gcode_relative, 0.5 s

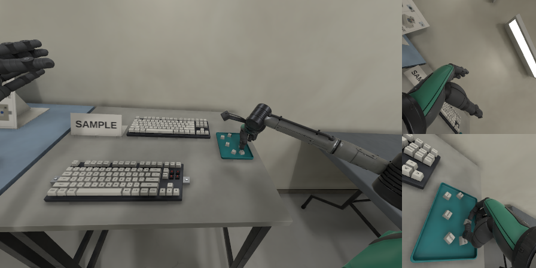R 578 -436 828, -3 0 -100, 79 -61 -2, 3, tips 18 33 106, 19 58 108, 6 44 68, -10 40 60, -21 39 54. L 577 100 1176, 32 -93 17, -94 -34 -6, 96, tips 15 12 123, 21 -106 124, 4 -106 125, -13 -107 122, -28 -104 102. Camera 174 -37 1247, 73 -37 -57, -39 -92 8

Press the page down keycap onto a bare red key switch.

T1 G91 G1 X-15.6 Y60.2 Z47.8 A-0.6 B-0.2 C3.5 S0.0
T1 M100 (middle) 0.0 1.1 -2.5
T1 M100 (ring) -0.4 1.3 -1.2
T1 M100 (little) -0.5 1.5 -2.0
